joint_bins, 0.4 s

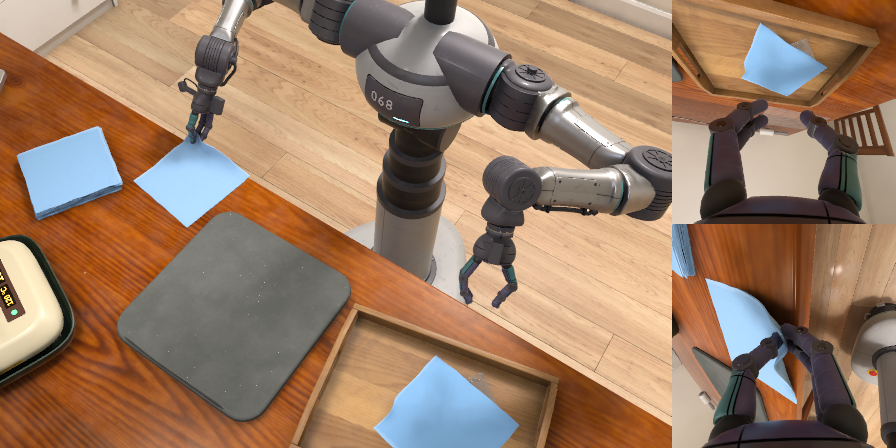R joints 118 113 51 131 60 58 25, 268 -353 27, 54 0 -84, -84 -4 -54, 0, tips 0 -5 98, 8 3 98, -8 4 98. L joints 105 78 94 126 71 90 156, 343 301 176, 54 20 -82, -34 94 0, 26, tips 0 19 96, 8 -18 97, -8 -18 97. Torso joints 215. Camera 820 400 1011, -45 -34 -82, -58 81 -1

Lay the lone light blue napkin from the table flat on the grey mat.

128 112 134 140 109 149 130 0 128 128 128 128 128 128 128 128 128 128 128 128 128 128 128 128 81 128 128 128 128 128 128 128 128 128 128
